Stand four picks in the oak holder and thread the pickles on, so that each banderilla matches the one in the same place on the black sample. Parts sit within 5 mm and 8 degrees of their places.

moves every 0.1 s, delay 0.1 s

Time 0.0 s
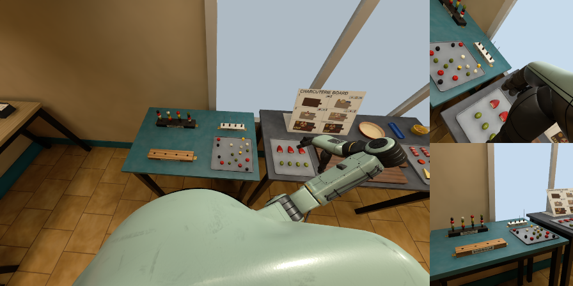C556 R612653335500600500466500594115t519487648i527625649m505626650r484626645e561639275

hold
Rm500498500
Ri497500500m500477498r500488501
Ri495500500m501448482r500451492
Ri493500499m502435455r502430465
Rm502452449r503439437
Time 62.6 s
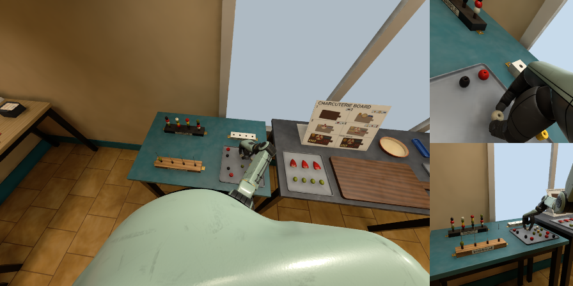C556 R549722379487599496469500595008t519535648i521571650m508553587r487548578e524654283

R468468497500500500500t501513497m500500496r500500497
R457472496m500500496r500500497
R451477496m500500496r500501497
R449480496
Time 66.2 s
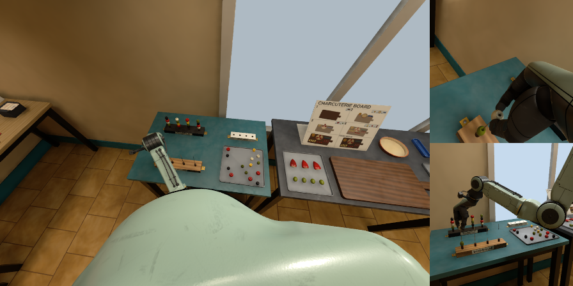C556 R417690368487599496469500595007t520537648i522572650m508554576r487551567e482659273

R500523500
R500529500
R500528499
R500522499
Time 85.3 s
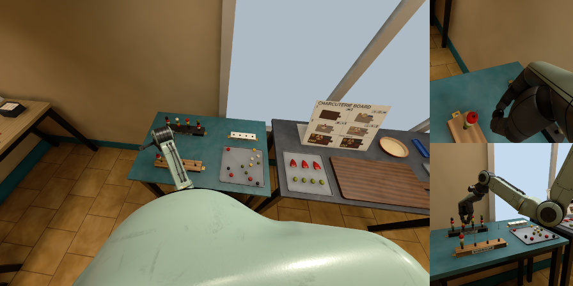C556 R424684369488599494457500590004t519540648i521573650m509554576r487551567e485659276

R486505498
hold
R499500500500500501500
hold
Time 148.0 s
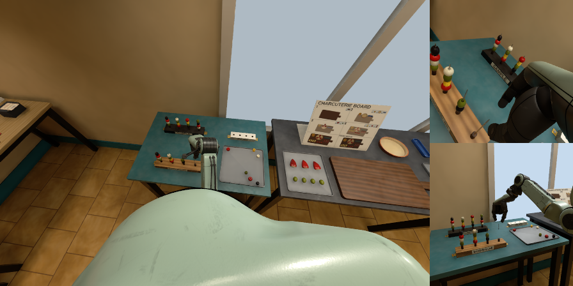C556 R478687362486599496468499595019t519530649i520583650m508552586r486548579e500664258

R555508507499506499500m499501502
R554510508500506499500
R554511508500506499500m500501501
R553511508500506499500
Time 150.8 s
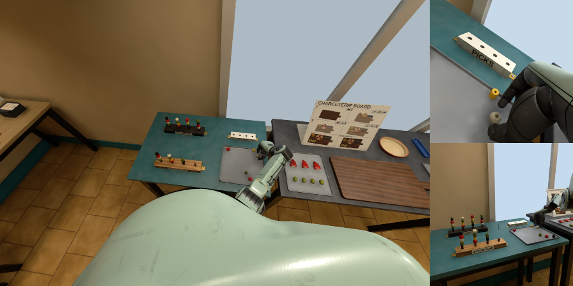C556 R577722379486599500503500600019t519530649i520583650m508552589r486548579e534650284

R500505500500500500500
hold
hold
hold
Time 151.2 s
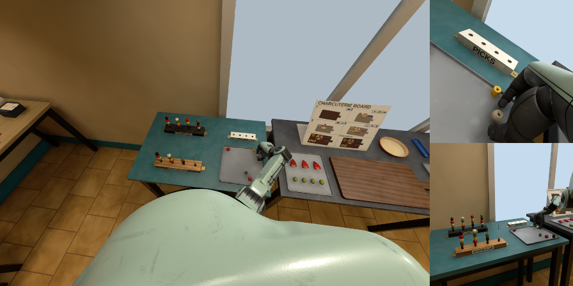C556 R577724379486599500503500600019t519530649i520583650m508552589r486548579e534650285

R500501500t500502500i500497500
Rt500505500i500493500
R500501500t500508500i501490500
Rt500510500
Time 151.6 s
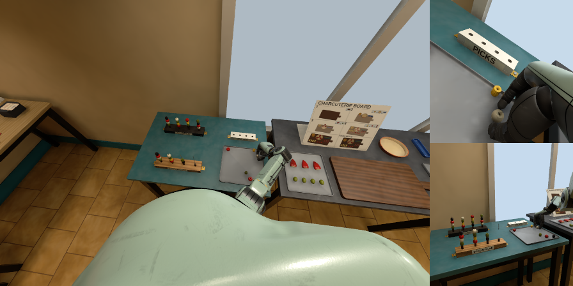C556 R577725379486599500503500600014t519533649i520579651m508552589r486548579e534650285

Rt500510500i501493500
R500498500t501500500i501496499
R499494500t501503498i501491497m500500498r500500498
R498487500t502508496i502486495m500500496r500500496
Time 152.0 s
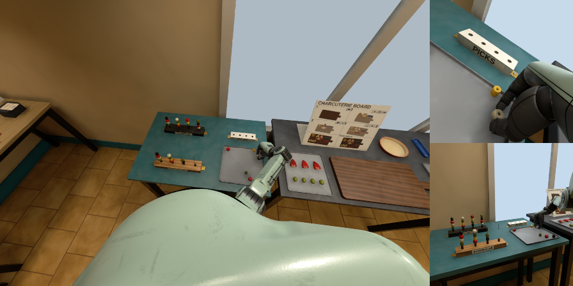C556 R577724379486599500503500600008t519536649i521574651m508552589r486548579e534650285

R490477498t502513496
R481469496500498500500t502514496i502489497m500500496r500500496
R469467495500496500500m500500496r500500497
R460469493499494501500m500500496r500500497
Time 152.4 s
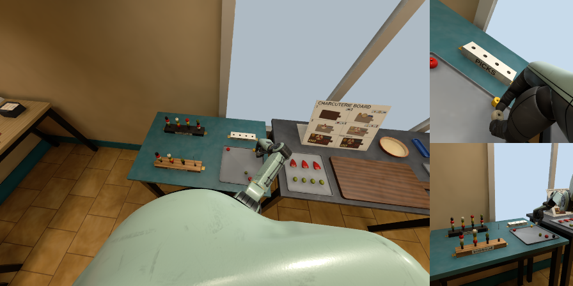C556 R572713378487599501501499600007t519537648i521572650m508553585r486548575e530653281

R454474492499493501500m500500496r500501497
R452478492499492501500
R451481492499492501500m500500496r500501497
R450482492500492501500
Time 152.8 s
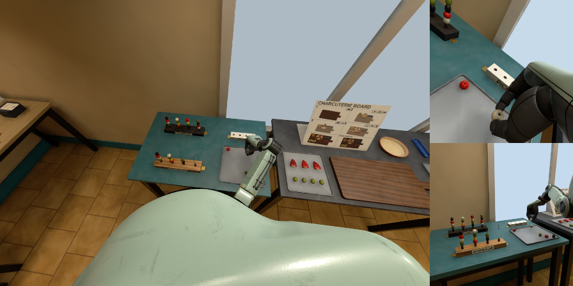C556 R552702374487599499491500600006t519537648i522572650m508553580r486549571e520658275

R449483492500491501500t503512497i501488496m500500497r500501497
R449484492499491501500m500501498
R449485492499492501500
R448485491499492501500m500501499r500502499
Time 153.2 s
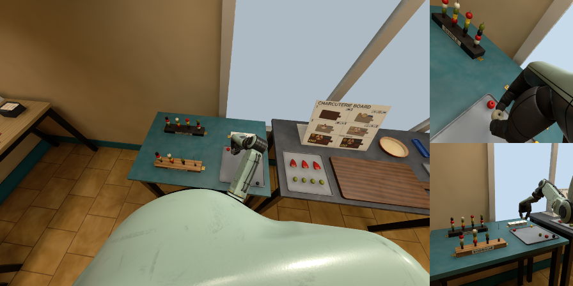C556 R529694371488599497479500598007t519537648i521572650m508553577r486550568e512661270

R448484491500492501500
R449484491500492501500
R449486492499491501500
R448488492499492502500
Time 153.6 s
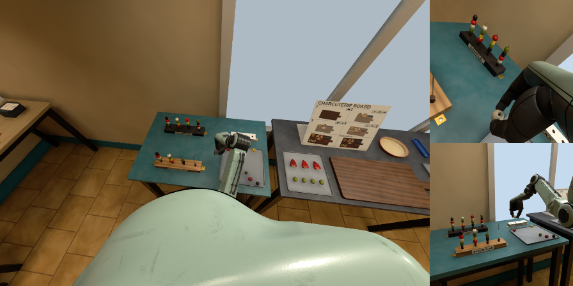C556 R507687367488599496467500594007t519537648i521572650m508554576r486552567e506662266

R448490492500493502500
R450493492500493501500
R457498492
R465503493500498501500
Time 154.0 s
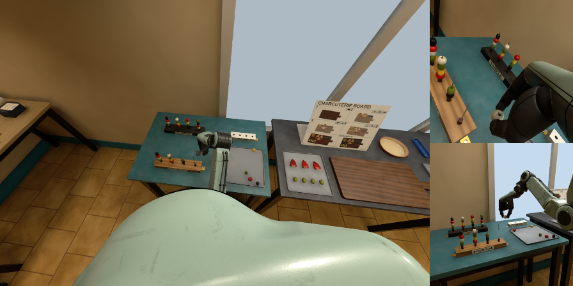C556 R484683363488599494458500591007t519537648i521572650m508554576r486552567e502663264

R476505496
R487505498
R495503499
hold
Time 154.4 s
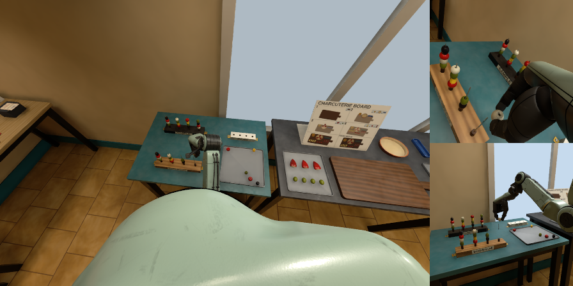C556 R475685361488599494457500590007t519537648i521572650m508554576r486552567e500663261

hold
hold
R496502499
R493504497
R494505497
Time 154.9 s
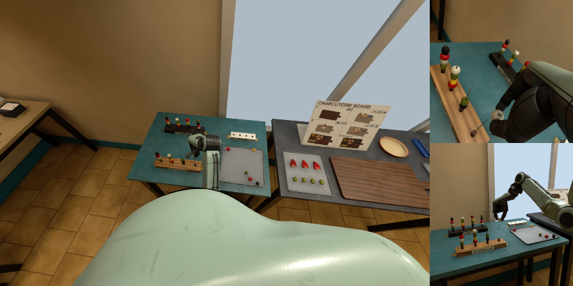C556 R475685361488599494457500590007t519537648i521572650m508554576r486552567e499663260

R497505498
R499506500
R500509500
R500516500
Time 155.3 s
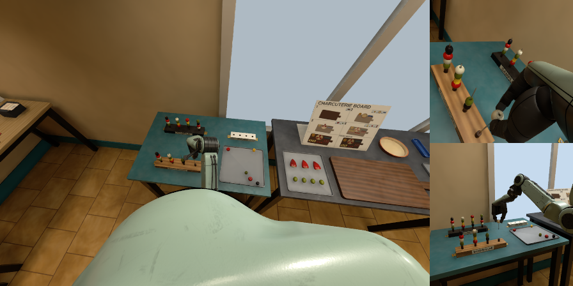C556 R473688360488599494457500590007t519537648i521572650m508554576r486552567e499664259

R500522500t504512497
R500531500
R500538500
R500537500
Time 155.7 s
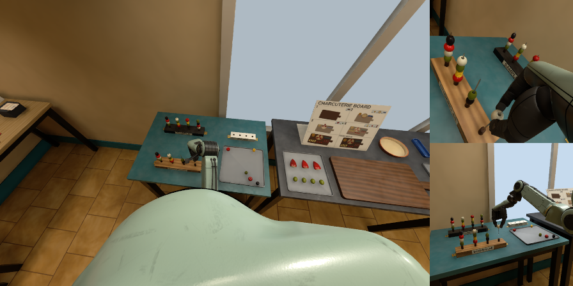C556 R473698360488599494456500590007t520537648i521572650m508554576r486552567e499664256

R500531499
R500520499
R500511500
R500505500
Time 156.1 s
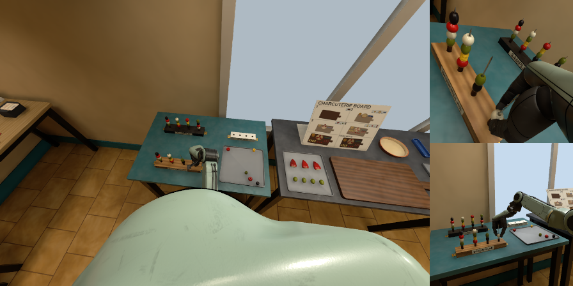C556 R473711360487599494456500590007t520537648i521572650m508554576r486552567e499664253

hold
hold
R500500500t501509498i501491498
R500501500t500503499i500497499
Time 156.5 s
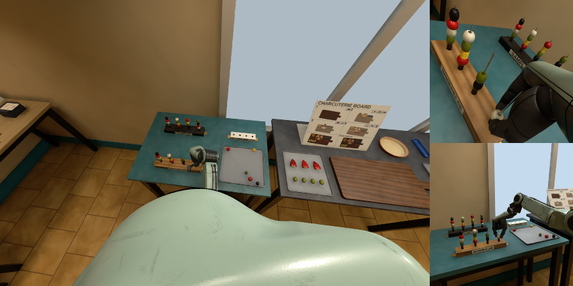C556 R473713360488599494457500590007t520537648i521572650m508554576r486552567e499664253

Rt500499500i500501500
hold
Rt501499500i500501500
R500499500
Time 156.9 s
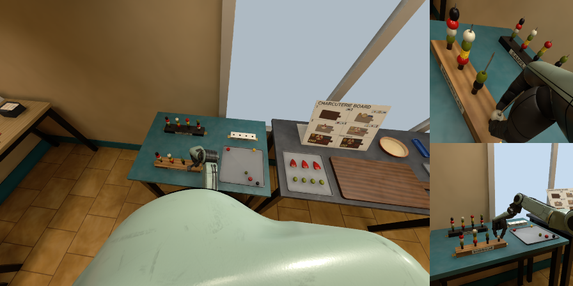C556 R473713360488599494457500590010t520535648i521574650m508554576r486552567e499664253

R500494500t500497500i499503500
R500487500t500493500i499509499m500499503r500498503
R500476500t499493500m500498505r500497507
R502467501t499496500i499506500m500499509r500497508
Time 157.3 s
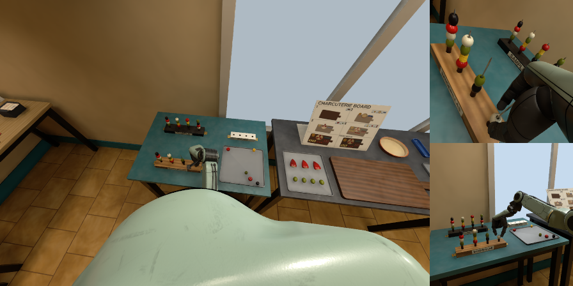C556 R473709360488599494457500590017t520530648i520579650m508553578r486551569e499664253

R511464507499499500500t499500500m500501506r500498508
R522468513499497500500m500500504r500499506
R533478520499495500500m500500503
R540490524499493500500m500500503
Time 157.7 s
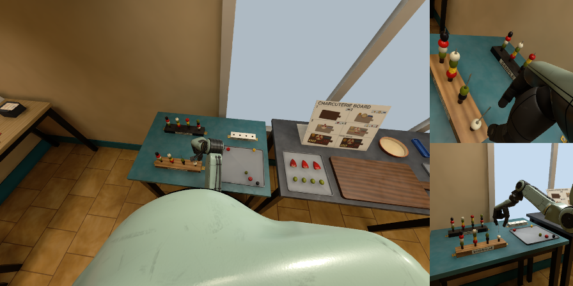C556 R480694364488599494454500589020t519529648i520583650m508553585r486548578e500664259

R543500526500492500500
R544508526500491500500m500500503
R542514525500491500500
R541518524500492499500
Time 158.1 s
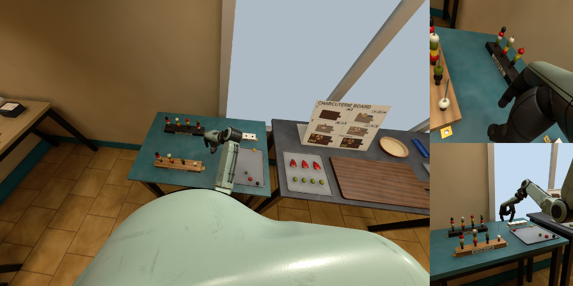C556 R499696375488599492443500582020t519529648i520583650m508552588r486548579e506660275

R538521523500493499500
R535522521500493499500
R532522519501493499500
R528521517501494499500
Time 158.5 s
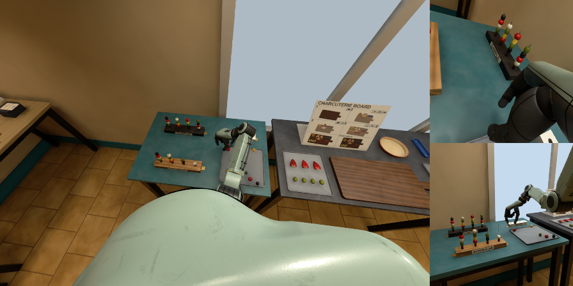C556 R515705385489599490433500574020t519529648i520583650m508552589r486548579e515653289

R525521515501495499500
R522521513
R517520510500499500500
R510515505
